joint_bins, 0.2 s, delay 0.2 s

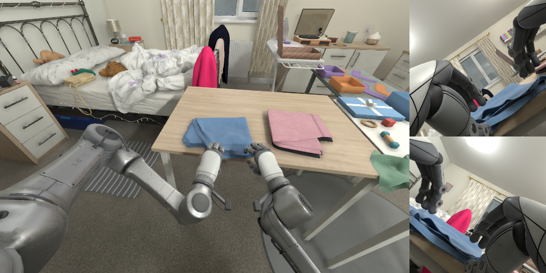R joints 5 23 -35 124 -27 -32 45, 583 -86 792, 74 32 -59, 54 23 81, 26, tips 15 29 134, 25 72 135, 6 72 135, -12 72 131. L joints 66 37 -109 123 -35 -103 116, 566 30 792, 80 -10 -59, -59 7 -81, 27, tips 15 -29 134, 25 -72 136, 7 -72 135, -11 -72 132. Torso joints 547. Base. Camera 138 14 1255, 75 13 -65, 16 -99 0

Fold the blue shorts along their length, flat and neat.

128 129 127 130 129 125 128 64 128 128 128 128 128 128 128 128 128 128 128 128 127 128 130 130 128 127 125 65 128 128 128 128 128 128 128 128 128 128 128 128 128 128 128 128
